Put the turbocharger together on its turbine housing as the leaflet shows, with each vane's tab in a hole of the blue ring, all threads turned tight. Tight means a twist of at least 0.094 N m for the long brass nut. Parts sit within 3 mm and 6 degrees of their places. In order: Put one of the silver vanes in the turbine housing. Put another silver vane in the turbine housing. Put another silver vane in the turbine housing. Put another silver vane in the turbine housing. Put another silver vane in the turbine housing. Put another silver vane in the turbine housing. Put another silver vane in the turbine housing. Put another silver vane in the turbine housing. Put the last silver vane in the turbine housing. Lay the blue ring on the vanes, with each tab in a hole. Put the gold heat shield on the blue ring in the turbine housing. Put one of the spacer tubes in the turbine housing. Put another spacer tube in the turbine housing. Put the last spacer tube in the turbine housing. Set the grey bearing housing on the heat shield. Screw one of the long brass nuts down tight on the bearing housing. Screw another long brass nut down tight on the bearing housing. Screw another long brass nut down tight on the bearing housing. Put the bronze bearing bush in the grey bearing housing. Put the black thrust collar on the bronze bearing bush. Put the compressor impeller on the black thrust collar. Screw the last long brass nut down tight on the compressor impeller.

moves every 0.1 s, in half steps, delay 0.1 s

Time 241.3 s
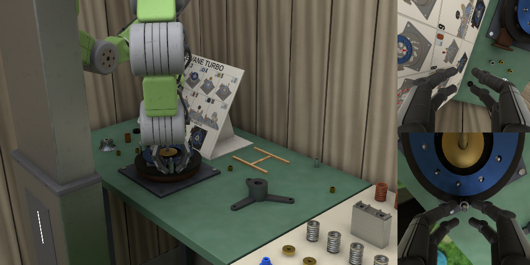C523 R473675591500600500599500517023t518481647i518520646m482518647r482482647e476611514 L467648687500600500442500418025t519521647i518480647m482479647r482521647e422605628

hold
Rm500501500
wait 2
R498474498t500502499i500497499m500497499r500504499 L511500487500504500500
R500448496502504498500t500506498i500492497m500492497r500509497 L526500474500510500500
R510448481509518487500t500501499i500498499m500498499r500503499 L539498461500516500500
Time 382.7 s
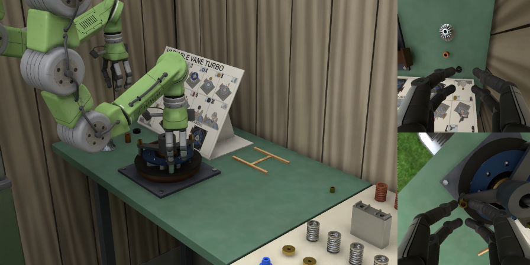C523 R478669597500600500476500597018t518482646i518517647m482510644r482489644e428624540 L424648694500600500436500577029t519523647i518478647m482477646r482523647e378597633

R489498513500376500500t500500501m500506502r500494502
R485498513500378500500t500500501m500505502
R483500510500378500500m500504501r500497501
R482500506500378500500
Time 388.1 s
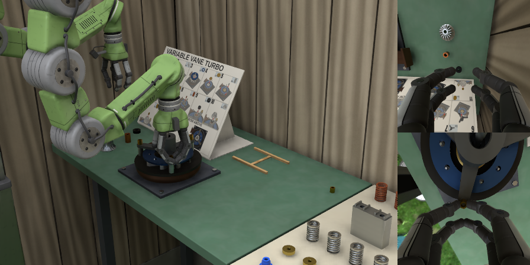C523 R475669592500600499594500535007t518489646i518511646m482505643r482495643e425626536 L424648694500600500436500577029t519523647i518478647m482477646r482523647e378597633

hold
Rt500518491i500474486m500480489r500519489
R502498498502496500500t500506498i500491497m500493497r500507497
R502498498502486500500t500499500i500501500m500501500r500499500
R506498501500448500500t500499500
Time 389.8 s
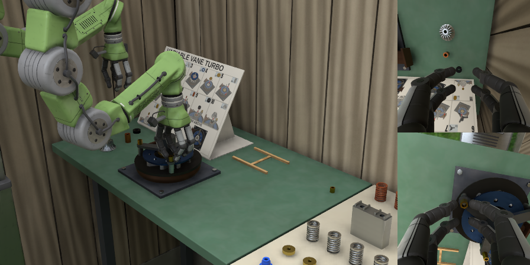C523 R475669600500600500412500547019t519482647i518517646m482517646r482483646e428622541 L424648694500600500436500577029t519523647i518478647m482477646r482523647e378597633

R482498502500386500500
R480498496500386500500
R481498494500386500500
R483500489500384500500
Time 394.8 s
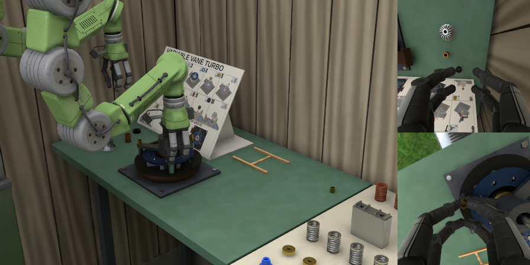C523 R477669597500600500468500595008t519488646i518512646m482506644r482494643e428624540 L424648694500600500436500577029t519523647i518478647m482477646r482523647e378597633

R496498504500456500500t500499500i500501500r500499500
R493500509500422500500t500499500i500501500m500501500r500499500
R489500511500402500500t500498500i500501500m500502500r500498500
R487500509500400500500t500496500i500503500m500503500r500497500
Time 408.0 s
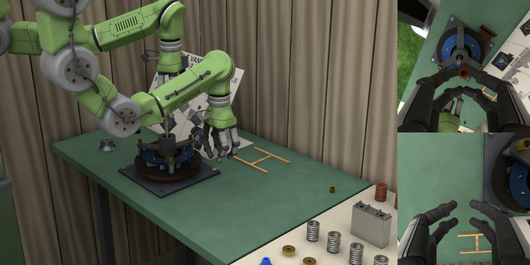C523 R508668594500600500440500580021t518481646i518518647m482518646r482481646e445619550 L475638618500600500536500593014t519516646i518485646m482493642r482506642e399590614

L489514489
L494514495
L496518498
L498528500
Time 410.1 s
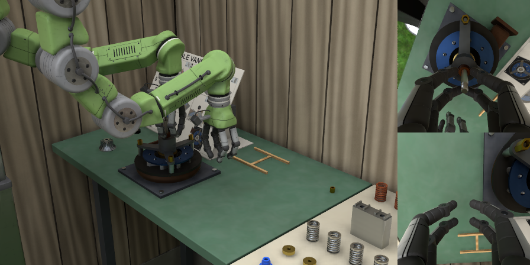C523 R508668594500600500440500580021t518481646i518518647m482518646r482481646e445619550 L474660616500600500536500593019t519518646i518483647m482491643r482507643e396601613

Lt500502500i500497500m500495501r500505501
L496500500i500497500m500493502r500508502
Lm500492503r500508503
Lr500507503
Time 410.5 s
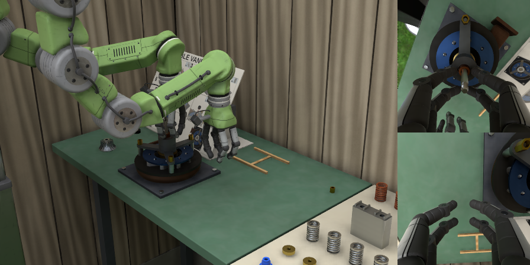C523 R508668594500600500440500580021t518481646i518518647m482518646r482481646e445619550 L473660616500600500536500593024t519521646i518480647m482485644r482514644e396601613

hold
Li500499500
Lm500499500r500501500
hold
L496496500t500503500i500496500m500497500r500503500
L486484503t500506500i500492500m500493500r500506500
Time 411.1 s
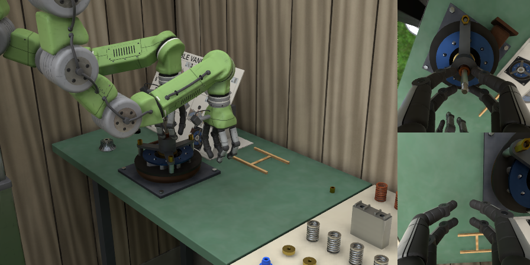C523 R508668594500600500440500580021t518481646i518518647m482518646r482481646e445619550 L473660616500600500536500593027t519521646i518479646m482480646r482520646e396601613

L469474511i500494500m500494501r500506500
L434484524i500497500
L407504538500502500500
L397520559500510502500m500499500
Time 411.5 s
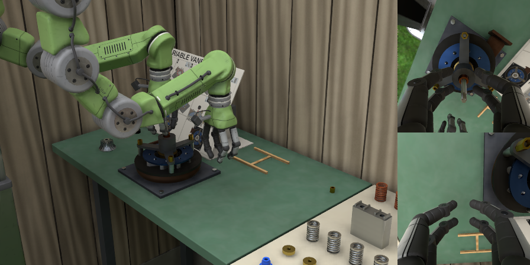C523 R508668594500600500440500580021t518481646i518518647m482518646r482481646e445619550 L462658621501600500536500593037t519526646i518473646m482474647r482526646e385602614

Re502502502 L404528578500520502500e424502507
L426532597500534502500
L447532611502544502500
L464530620502550502500
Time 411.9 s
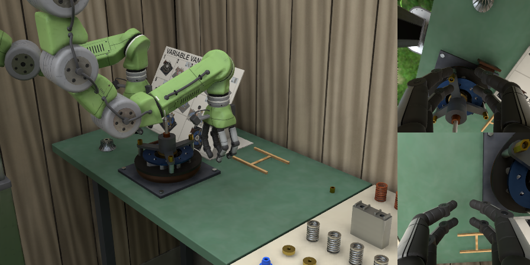C523 R507668594500600500440500580021t518481646i518518647m482518646r482481646e445620550 L446664640500600499555501583037t519526646i518473646m482474647r482526646e373602616

L474528623502554500500
L479526626502556500500
L477526626502556500500
L477528626502556500500
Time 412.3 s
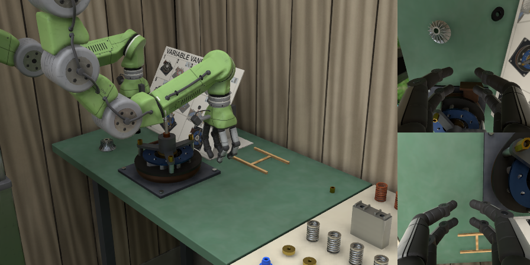C523 R508668594500600500440500580021t518481646i518518647m482518646r482481646e445620550 L442669666500600499583501556037t519526646i518473646m482474647r482526646e378602623

L478532622502556500500
L482538614502552500500
L484546598502544500500
L488550565504530500500
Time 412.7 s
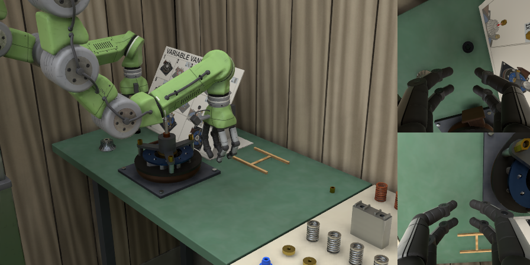C523 R508668594500600500440500580021t518481646i518518647m482518646r482481646e445620550 L438678689499600498597501523037t519526646i518473646m482474647r482526646e385601636

L493544533504516498500
L497528510
hold
L498500498502500500500
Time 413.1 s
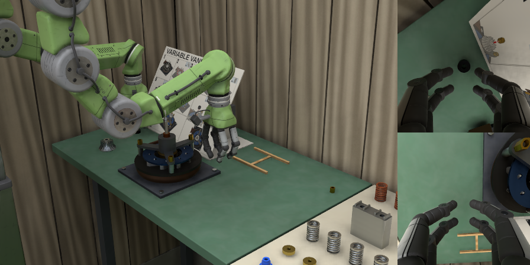C523 R508668594500600500440500580021t518481646i518518647m482518646r482481646e445620550 L437684693500600499599500517037t519526646i518473646m482474647r482526646e386603639

hold
L500500500
L500512500
L498526500
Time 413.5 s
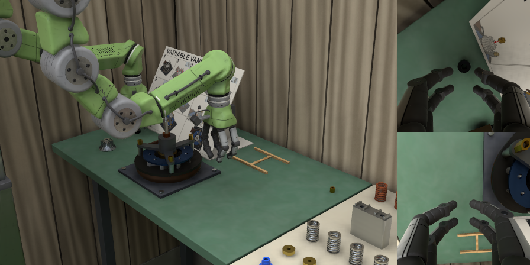C523 R508668594500600500440500580021t518481646i518518647m482518646r482481646e445620550 L438685693500600500599500516037t519526646i518473646m482474647r482526646e387603639

L498532498
L498528500
L498516498
hold
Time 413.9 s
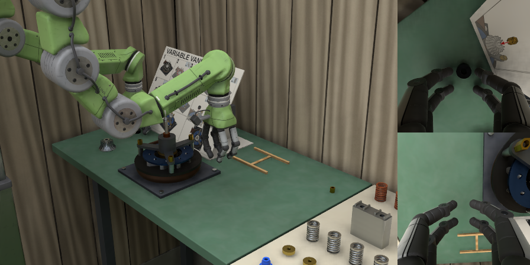C523 R508668594500600500440500580021t518481646i518518647m482518646r482481646e445620550 L437691693499600500599501516037t519526646i518473646m482474646r482526646e387604640

hold
Lt500498500i500502500m500502500r500498500
Lt500496500i500505500m500505500r500496500
Lt500496500
Lt500496500i500505500m500505500r500496500
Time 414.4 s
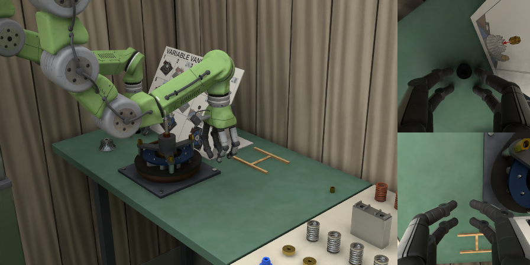C523 R508668594500600500440500580021t518481646i518518647m482518646r482481646e445620550 L437691693500600500599501516032t519524646i518476646m482476646r482524646e387604640

Lt499500500i500501500m500501500r500500501
Lt500496499i500506499m500506499r500494499
Lt500491497i500514496m500514496r500487496
Lt500486495i500520492m500520492r500480492
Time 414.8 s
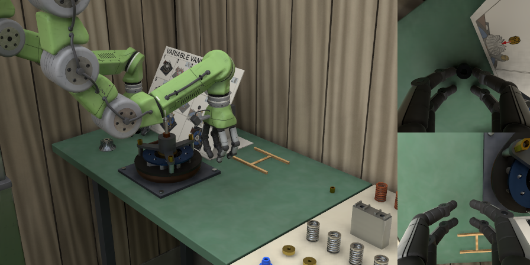C523 R508668594500600500440500580021t518481646i518518647m482518646r482481646e445620550 L437691693500600500599500516024t519520646i518480646m482484645r482517645e387604640

Li500518493m500515494r500485494
Lt500486496i500518493r500491497
Lt500488497i500516495m500503500r500497500
Lt500490497i500514496m500501501r500499501
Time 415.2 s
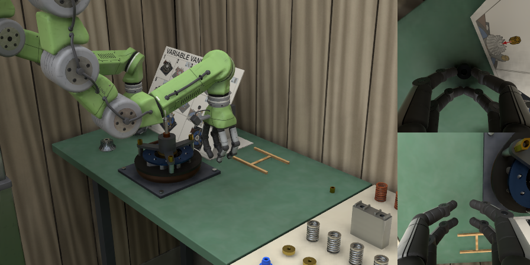C523 R508668594500600500440500580021t518481646i518518647m482518646r482481646e445620550 L437691693500600500599500516022t518519646i518481646m482494642r482507642e387604640

L498500498t500492497i500511497m500498501r500502501
Lt500495499i500508498m500495502r500505502
Lt500496499i500506498m500494502r500506502
L500488496500498500500t500497499i500504499m500493502r500507502
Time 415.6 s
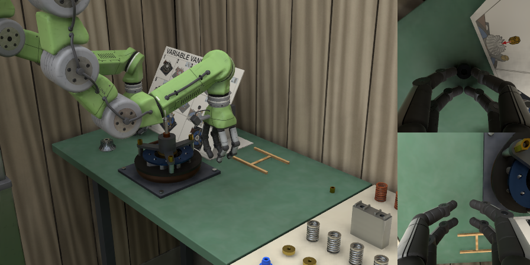C523 R508668594500600500440500580021t518481646i518518647m482518646r482481646e445620550 L437691693500600500599500516024t518520647i518480646m482490644r482511644e387604639

L503468492500494500500t500498499i500503499m500494502r500506502
L512448475500476500500i500503499r500505501
L522436448500448500500i500502499m500497501
Re502502502 L532432425500426500500t500497499i500505499m500500499r500500499e493488462
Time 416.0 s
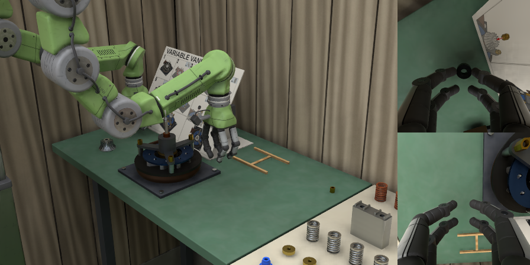C523 R508668594500600500440500580021t518481646i518518647m482518646r482481646e445620550 L440682688500600500594500534025t518520646i518479647m482484646r482517645e385603635

L539432414500414500500t500494499i500509498m500504499r500496499
L542434410498408500500t500492498i500512497m500508498r500492498
L544436408498408500500t500491497i500513496m500508497r500492498
L544436408498408500500t500493498i500510497m500503499r500497499
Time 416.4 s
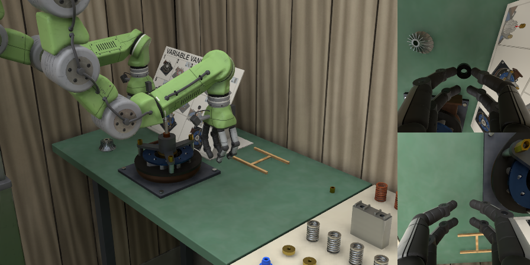C523 R508668594500600500440500580021t518481646i518518647m482518646r482481646e445620550 L448668670500600501556499583023t518520647i518480647m482490644r482511644e384602627

L542436410498406500500t500495498i500507498m500497501r500502501
L542436410498406500500t500497499i500505498m500495502r500505502
L540436408498408500500i500504499m500494502r500506502
L542436408498408500500t500498499i500503499m500495501r500505501
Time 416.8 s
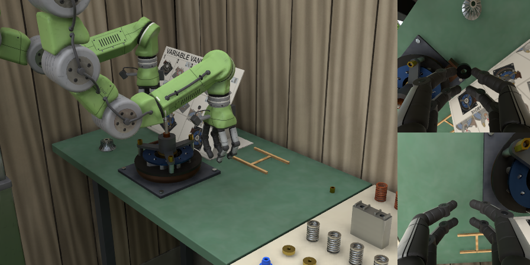C523 R508668594500600500440500580021t518481646i518518647m482518646r482481646e445620550 L457655652500600501493499600024t518520647i518480647m482487645r482514645e386601622

L542438408498406500500i500503499m500496501r500504501
L543442412498410500500i500502499
L539448416498416500500t500497499i500504499m500501500r500500499
L530466431498432500500t500494499i500508498m500504499r500496499
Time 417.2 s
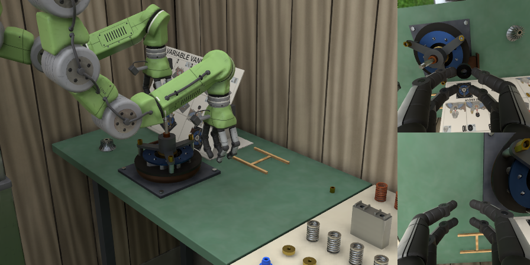C523 R508668594500600500440500580021t518481646i518518647m482518646r482481646e445620550 L466643634500600501435499576025t518520646i518479647m482484646r482517646e392599618

L520490454498452500500t500493498i500510497m500506498r500494498e519496490
L510502475498472500500i500511497m500506498r500494499
L501504490t500495498i500508497m500502499r500498499
L498500498t500496499i500506498m500498501r500502501
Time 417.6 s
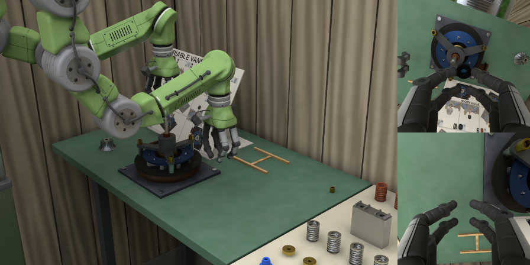C523 R508668594500600500440500580021t518481646i518518647m482518646r482481646e445620550 L469643627499600500419499558023t518519647i518480647m482489644r482511644e395598617

Lt500497499i500504498m500496501r500505501
Lt500498499i500503499m500495501
L501500492i500502499m500496501r500504501
L510502479m500497501
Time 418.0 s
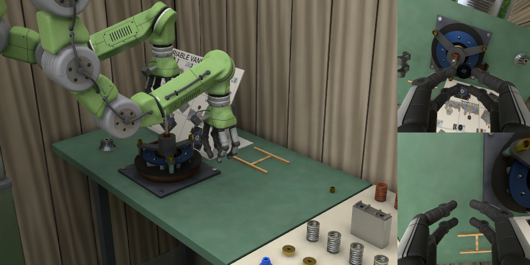C523 R508668594500600500440500580021t518481646i518518647m482518646r482481646e445620550 L469643627499600500419500558025t518520646i518479646m482485645r482516645e395598617

L514504473t500495499i500507499m500502500r500498500
L512506475t500492497i500513496m500508497r500492497
L505508486t500492497i500514496m500509497r500491497
L499512494t500492498i500511497m500505499r500495499
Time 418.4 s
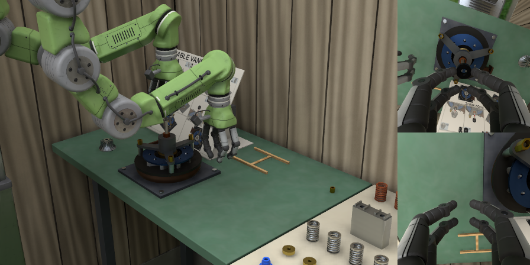C523 R508668594500600500440500580021t518481646i518518647m482518646r482481646e445620550 L472644622499600500419499558023t518519646i518480647m482490643r482511643e397599615

L498522500500500498500t500495499i500508498m500499501r500501501
L498536500t500496499i500506498m500496502r500505502
L496546500t500497499i500505499m500495502r500505502
L496548498i500504499m500495501r500505501
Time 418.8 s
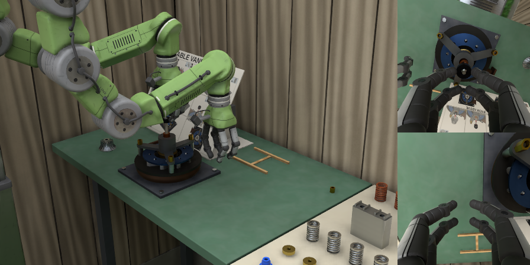C523 R508668594500600500440500580021t518481646i518518647m482518646r482481646e445620550 L472651622500600500419500558024t518520647i518480647m482488645r482513645e397603615

L498540500t500497499m500496501r500504501
L498526500i500503499m500497501
L498512500t500498500r500502501
Lm500498500
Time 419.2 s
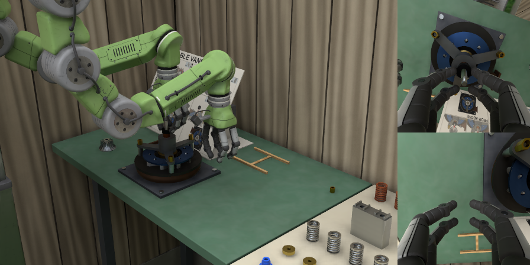C523 R508668594500600500440500580021t518481646i518518647m482518646r482481646e445620550 L472658622500600500419500558025t518520647i518479647m482484646r482517646e396605615

hold
Lt500498499m500499500r500501500
Li500502499
Lt500499500i500501500
Lt500500501i500501500r500499500
Lt500501500i500499500m500499500r500501500
Lt500502500i500498500m500498500r500502500
Lt500503500i500497500m500497500r500503500
Lt500503500i500497500m500497500r500503500
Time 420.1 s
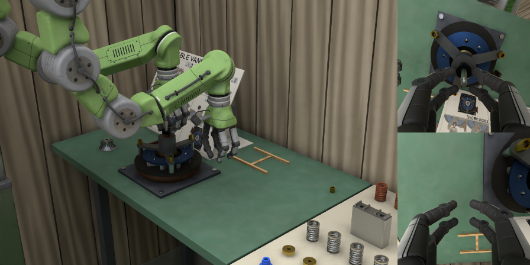C523 R508668594500600500440500580021t518481646i518518647m482518646r482481646e445620550 L472658622500600500419500558028t518522647i518478647m482482646r482519646e396606615

Lt500504499i500496499m500494500r500506500
Li500498499m500494500
Li500499500
Lr500502500
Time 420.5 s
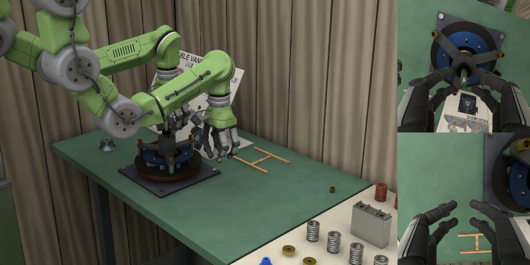C523 R508668594500600500440500580021t518481646i518518647m482518646r482481646e445620550 L472658622500600500419500558036t518526647i518474646m482476646r482524646e396606615

hold
hold
L495486510500494500500t500506500i500494500m500493500r500507500
L492476527500486500500t500507500i500493499m500492500r500508500
L485486558500470500500i500494500
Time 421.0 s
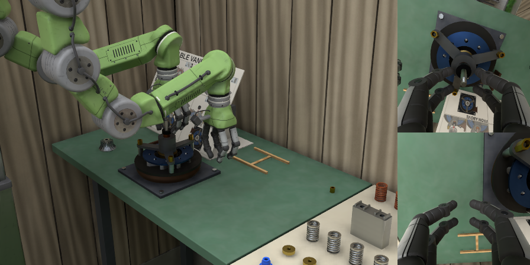C523 R508668594500600500440500580021t518481646i518518647m482518646r482481646e445620550 L472656623500600500417500556042t518529646i518472647m482471646r482528646e396605616

L477508586500454500500
L460526600500440500500
L446532597500432500500
L423536583502428500500
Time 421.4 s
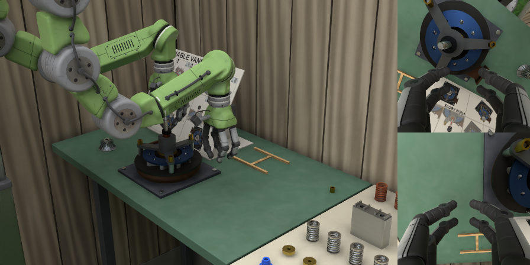C523 R508668594500600500440500580021t518481646i518518647m482518646r482481646e445620550 L466658641500600499403500524050t518533646i518467647m482467646r482533646e391608621

L407534566502426500500
L394534549502424502500
L391534539500424502500
L389534536500426502500
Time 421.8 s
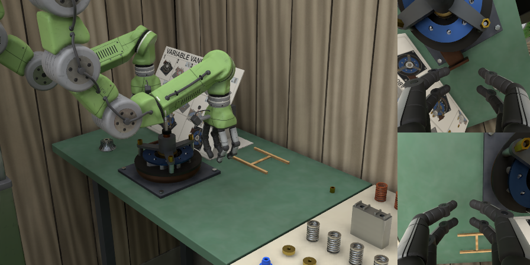C523 R508668594500600500440500580021t518481646i518518647m482518646r482481646e445620550 L447666654500600500404500471050t518533646i518467647m482467646r482533646e376615620

L390536533502428502500e429516470
L398538531502434502500e439510469
L410538526500442502500
L437538517500460502500
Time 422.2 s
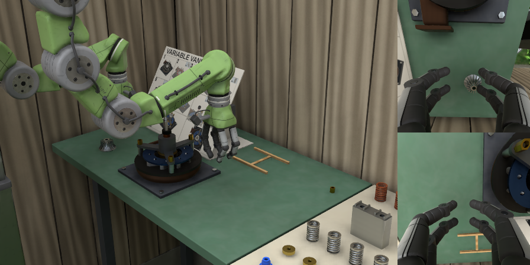C523 R508668594500600500440500580021t518481646i518518647m482518646r482481646e445620550 L426673661500600499430500429050t518533646i518467647m482467646r482533646e364617614

L465536509502478500500
L484524503502490500500
hold
hold
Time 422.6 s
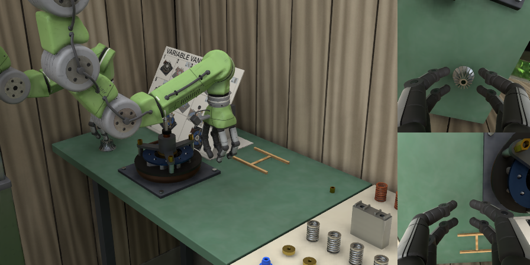C523 R508668594500600500440500580021t518481646i518518647m482518646r482481646e445620550 L419679663500600500442500418050t518533646i518467647m482467646r482533646e361619612

hold
L500514498
L500530498
L500536498
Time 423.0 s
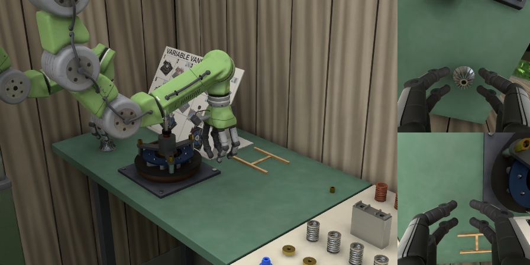C523 R508668594500600500440500580021t518481646i518518647m482518646r482481646e445620550 L419681663500600500442500419050t518533646i518467647m482467646r482533646e361619612

L500530500
L498520498
hold
hold
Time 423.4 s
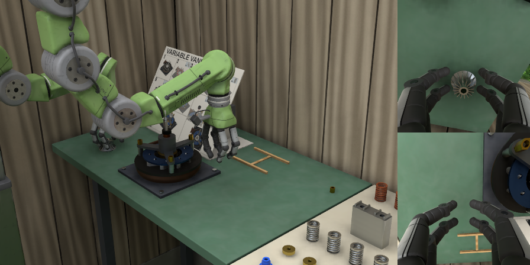C523 R508668594500600500440500580021t518481646i518518647m482518646r482481646e445620550 L419687663500600500442500419050t518533646i518467647m482467646r482533646e361620612

hold
Lt500495500i500505500m500505500r500495500
Lm500509500
Lt500495500i500505500m500504500
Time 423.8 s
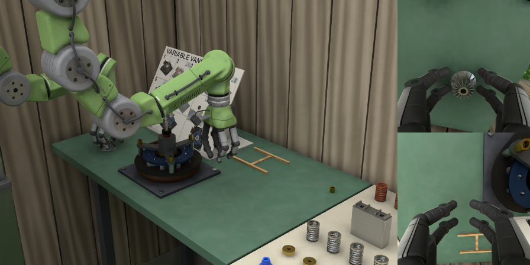C523 R508668594500600500440500580021t518481646i518518647m482518646r482481646e445620550 L419687663500600500442500419043t518530646i518470647m482471646r482530646e361620612

Lt500495500i500505500m500504500r500495500
Lt500495500i500504500m500504500
Lt500499500i500502500m500501500r500499500
Lt500497499i500506498m500506499r500494499
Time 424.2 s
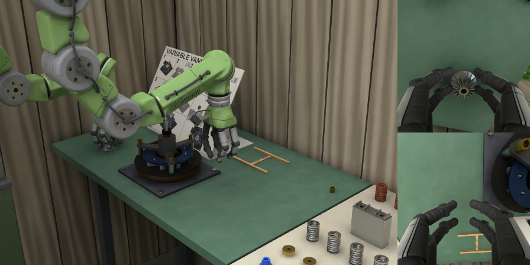C523 R508668594500600500440500580021t518481646i518518647m482518646r482481646e445620550 L419687663500600500442500419034t518525646i518475647m482473647r482528647e361620612

Lt500493497i500512496m500513496r500487496
Lt500488496i500518494m500520494r500480494
Lt500491497
Lt500496499i500507498m500518495r500482495
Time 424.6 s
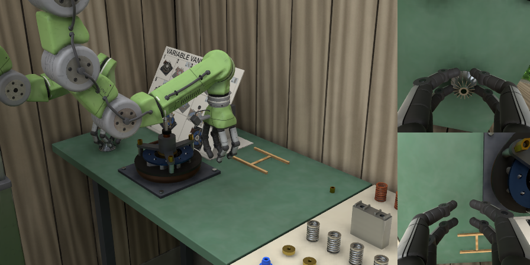C523 R508668594500600500440500580021t518481646i518518647m482518646r482481646e445620550 L419687663500600500442500419008t518514643i518491642m482475646r482527646e361620612

Lt500509504i500485505m500502501r500497501
Lt500510504r500496501
L502486498
L505468494500502500500m500504499r500494499
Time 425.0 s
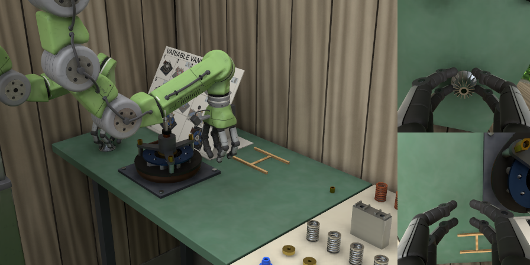C523 R508668594500600500440500580021t518481646i518518647m482518646r482481646e445620550 L419686663500600500442500419029t518523646i518478646m482473648r482527648e361620612

L519446482500508500500m500505499r500494499
L539432463500514500500m500506499r500493498
L558424449500518500500m500507499
L569422440500522502500m500507498r500492498
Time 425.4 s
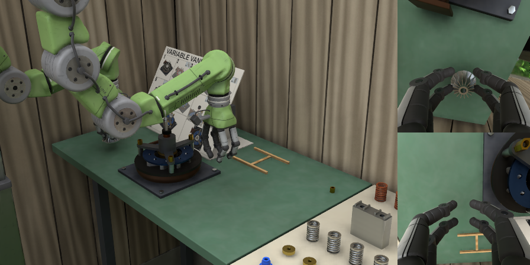C523 R508668594500600500440500580021t518481646i518518647m482518646r482481646e445620550 L427673656500600500435501424031t518523647i518476646m482473648r482526647e363618613

L573422436500522502500m500508498
L575422433498524500500m500509498r500492498
L575424433498524500500m500509498
L575424433498524500500m500510497r500491497
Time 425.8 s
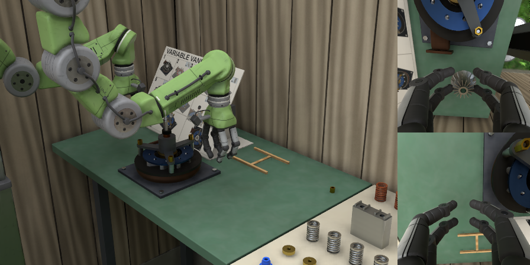C523 R508668594500600500440500580021t518481646i518518647m482518646r482481646e445620550 L442657643500600501423500436031t518523647i518476646m482473647r482526647e372613616

Re500502500 L575422433498524500500e565454506
Re502504500 L575422435498524498500m500511497r500490497e566446502
Re502504502 L573426436498522498500e564440497
Re502504502 L569434438500522500500m500511497r500489497e562438493
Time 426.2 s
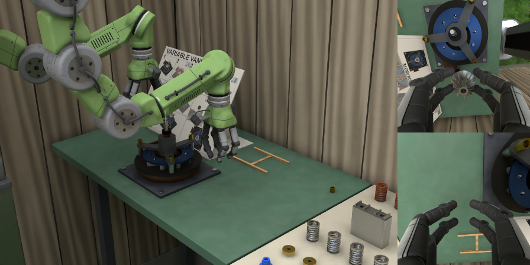C523 R508668594500600500440500580021t518481646i518518647m482518646r482481646e445620550 L458642630500600500414500449031t518523647i518476646m482474647r482526647e385603616

L556452447500518500500m500512497e551450492
L539478463498514498500r500488497e538478493
L520498480498508498500e522498496
L505502494m500513496r500487496e510504499
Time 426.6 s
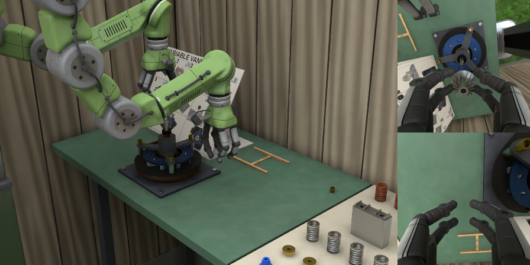C523 R508668594500600500440500580021t518481646i518518647m482518646r482481646e445620550 L467636621499600500409499459031t518523647i518476646m482474647r482526647e394596615

Le504502500
L496498500m500514496r500486496
hold
Lm500515496
